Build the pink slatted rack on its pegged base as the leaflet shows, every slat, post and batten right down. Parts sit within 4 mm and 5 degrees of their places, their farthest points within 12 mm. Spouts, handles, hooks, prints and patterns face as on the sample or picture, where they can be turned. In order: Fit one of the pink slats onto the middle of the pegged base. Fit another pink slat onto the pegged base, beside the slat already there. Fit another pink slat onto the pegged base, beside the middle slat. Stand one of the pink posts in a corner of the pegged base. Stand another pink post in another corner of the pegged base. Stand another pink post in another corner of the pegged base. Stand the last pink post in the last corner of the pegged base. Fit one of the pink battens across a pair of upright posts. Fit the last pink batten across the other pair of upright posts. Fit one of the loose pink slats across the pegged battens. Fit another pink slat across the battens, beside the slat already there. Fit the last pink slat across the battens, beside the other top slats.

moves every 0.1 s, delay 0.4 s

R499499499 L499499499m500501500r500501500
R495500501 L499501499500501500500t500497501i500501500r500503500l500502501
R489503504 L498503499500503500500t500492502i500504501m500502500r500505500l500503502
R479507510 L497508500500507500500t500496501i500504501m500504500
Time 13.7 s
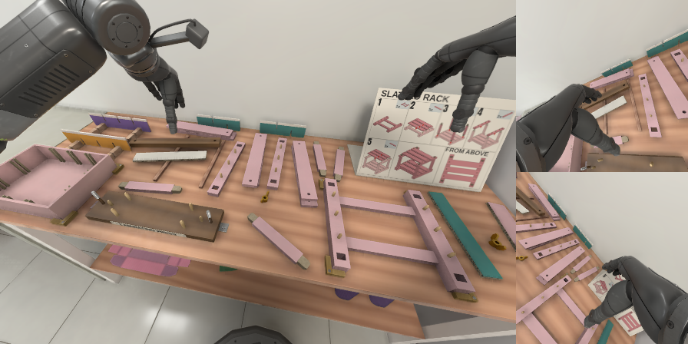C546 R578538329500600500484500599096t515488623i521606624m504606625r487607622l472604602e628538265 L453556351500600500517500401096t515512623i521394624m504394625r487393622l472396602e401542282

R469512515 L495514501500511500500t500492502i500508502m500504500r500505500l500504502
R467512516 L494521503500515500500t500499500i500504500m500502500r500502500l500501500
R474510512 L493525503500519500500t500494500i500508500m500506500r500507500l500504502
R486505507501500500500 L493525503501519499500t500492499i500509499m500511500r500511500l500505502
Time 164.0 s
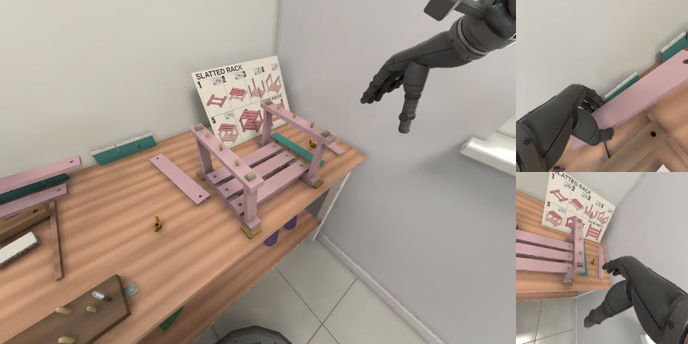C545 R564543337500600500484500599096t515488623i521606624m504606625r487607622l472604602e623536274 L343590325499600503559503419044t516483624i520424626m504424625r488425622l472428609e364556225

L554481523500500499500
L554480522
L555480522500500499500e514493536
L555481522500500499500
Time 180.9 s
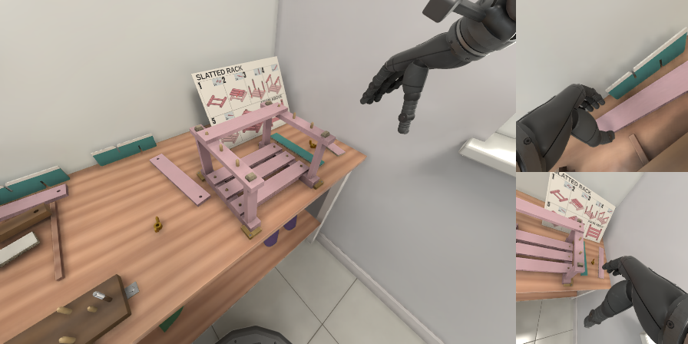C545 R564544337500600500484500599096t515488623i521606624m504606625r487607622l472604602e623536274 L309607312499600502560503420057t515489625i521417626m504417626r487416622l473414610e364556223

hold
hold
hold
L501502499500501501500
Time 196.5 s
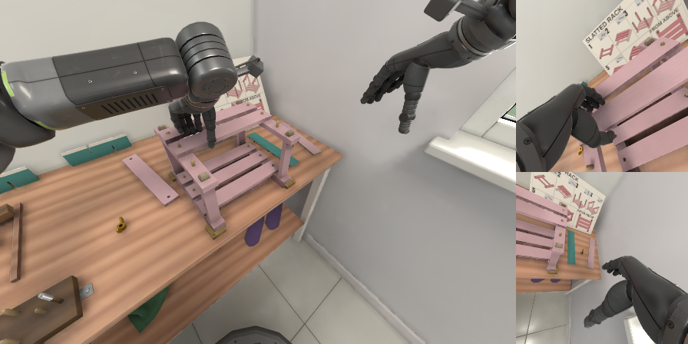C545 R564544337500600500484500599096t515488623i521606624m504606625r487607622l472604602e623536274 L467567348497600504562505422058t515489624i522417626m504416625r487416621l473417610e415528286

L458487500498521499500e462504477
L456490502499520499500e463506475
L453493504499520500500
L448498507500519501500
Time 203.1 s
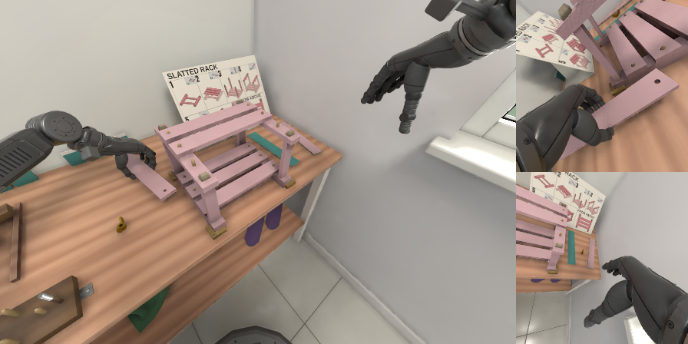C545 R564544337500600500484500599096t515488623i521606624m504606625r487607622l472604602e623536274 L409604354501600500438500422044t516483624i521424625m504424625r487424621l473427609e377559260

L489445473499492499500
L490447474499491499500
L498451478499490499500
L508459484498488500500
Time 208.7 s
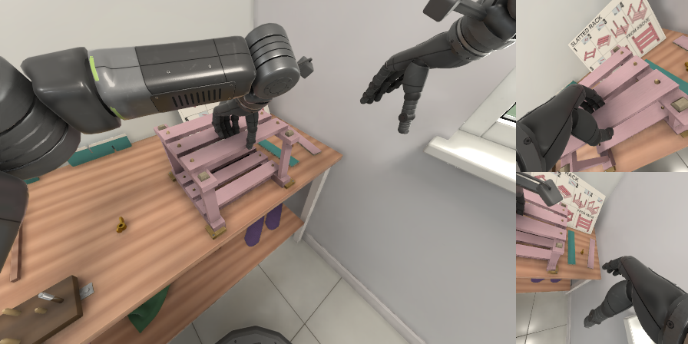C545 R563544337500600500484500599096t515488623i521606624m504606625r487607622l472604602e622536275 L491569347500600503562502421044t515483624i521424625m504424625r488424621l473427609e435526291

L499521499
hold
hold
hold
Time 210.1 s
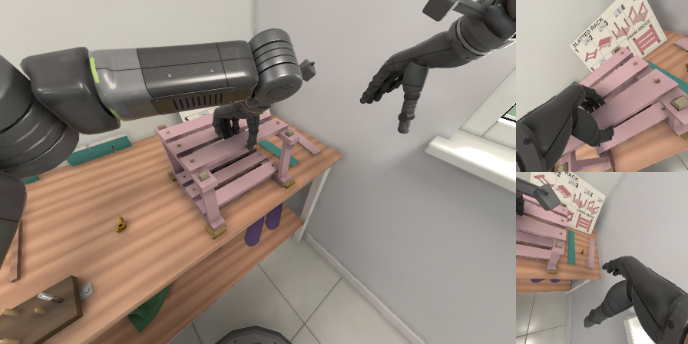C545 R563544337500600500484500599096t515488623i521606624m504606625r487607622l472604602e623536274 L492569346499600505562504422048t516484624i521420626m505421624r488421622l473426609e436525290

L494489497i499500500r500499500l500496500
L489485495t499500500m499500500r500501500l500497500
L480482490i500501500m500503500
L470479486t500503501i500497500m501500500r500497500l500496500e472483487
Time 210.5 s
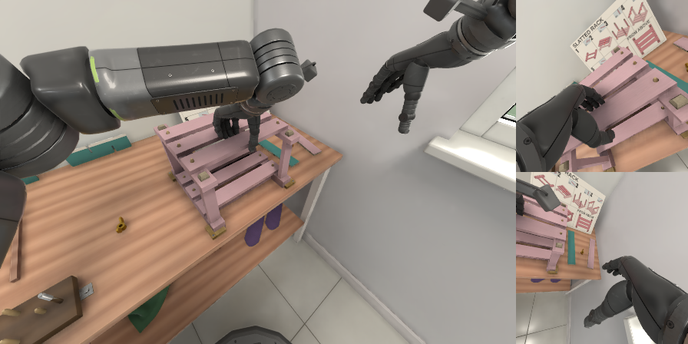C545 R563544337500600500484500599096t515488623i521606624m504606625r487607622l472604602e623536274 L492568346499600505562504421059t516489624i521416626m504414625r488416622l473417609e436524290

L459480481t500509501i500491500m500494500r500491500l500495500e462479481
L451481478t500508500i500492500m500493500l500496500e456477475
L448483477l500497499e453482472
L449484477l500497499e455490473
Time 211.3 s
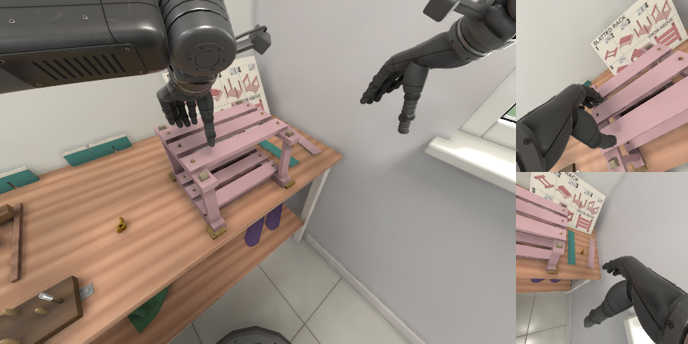C545 R564544337500600500484500599096t515488623i521606624m504606625r487607622l472604602e623536274 L465555334499600505562505421074t515498624i521409626m504408625r488408622l473410609e410513277

L493498496
hold
L499499499
hold
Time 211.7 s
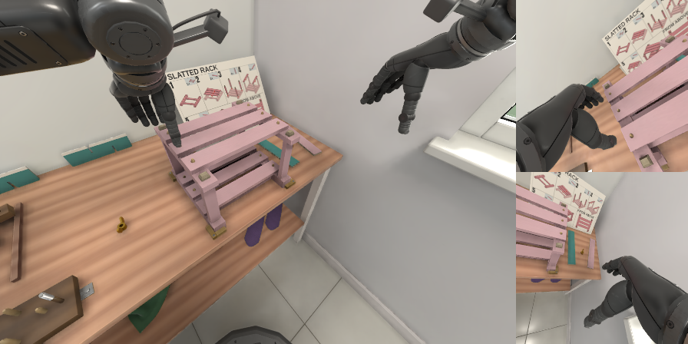C545 R564544337500600500484500599096t515488623i521606624m504606625r487607622l472604602e623536274 L455552330499600505562504422074t515498624i521409626m504408625r488408622l472407608e401513271

hold
hold
hold
hold
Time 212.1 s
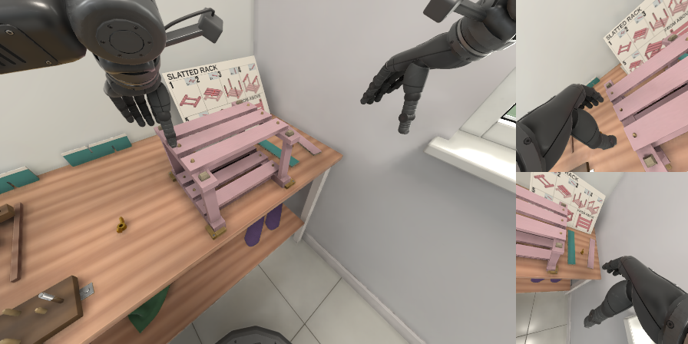C545 R564544337500600500484500599096t515488623i521606624m504606625r487607622l472604602e623536274 L454552329499600505562504421074t515498624i521409626m504408625r488408622l472407608e401513270

hold
hold
hold
hold
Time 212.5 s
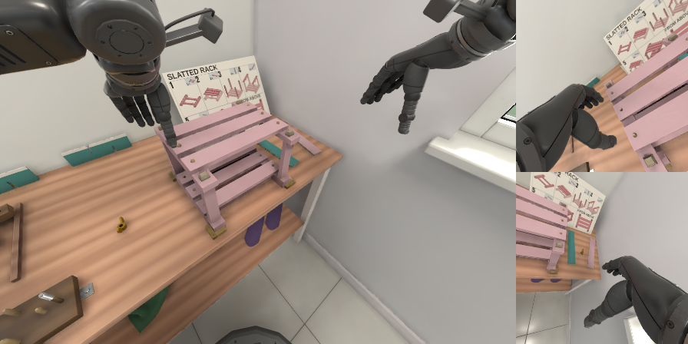C545 R564544337500600500484500599096t515488623i521606624m504606625r487607622l472604602e623536274 L454552329499600505562504422074t515498624i521409626m504408625r488408622l472407608e401513270

done
